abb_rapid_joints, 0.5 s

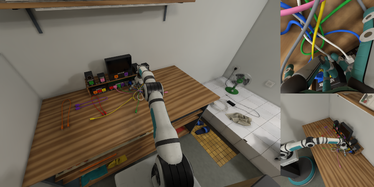R joints 15 69 39 3 54 -10, 850 -204 11, 30 -4 -95, 95 -10 30, 29, tips 0 28 100, 112 -36 129, 12 16 145, -14 14 147, -111 -36 130. Torso joints 583. Base. Camera 19 152 735, 67 -30 -68, -41 -91 0
MoveAbsJ [15.2,68.9,39.3,2.6,54.4,-10.1], vmax, fine, tool0;
g_MoveTo 29.0;
Set_thumb [0.0,27.7,99.7];
Set_index [112.3,-35.8,128.9];
Set_middle [11.6,16.0,144.9];
Set_ring [-13.9,14.4,147.1];
Set_little [-111.3,-36.1,129.6];
Set_torso [583.3];
Set_base [0.0,0.0,0.0];

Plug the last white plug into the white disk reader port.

MoveAbsJ [15.2,69.3,39.1,2.5,54.5,-10.2], vmax, fine, tool0;
g_MoveTo 10.7;
Set_thumb [0.0,27.7,99.0];
Set_index [111.6,-36.3,129.2];
Set_middle [10.5,15.5,144.7];
Set_ring [-8.0,1.2,147.3];
Set_little [-110.6,-35.8,129.8];
